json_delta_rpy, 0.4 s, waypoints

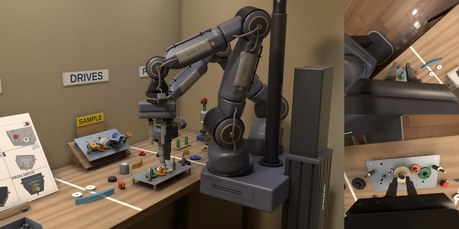R 312 197 84, 0 0 -100, 0 100 0, 23. L 181 401 221, 0 0 -100, 74 68 0, 23. Camera -516 1254 524, 59 -78 -20, -80 -60 0

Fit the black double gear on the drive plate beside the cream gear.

{"right": {"position": {"x": 16.9, "y": -74.1, "z": 26.2}, "rotation": {"roll": -0.1, "pitch": 0.1, "yaw": -0.1}, "grip": 0.34}, "left": {"position": {"x": -0.1, "y": -0.4, "z": 0.1}}}
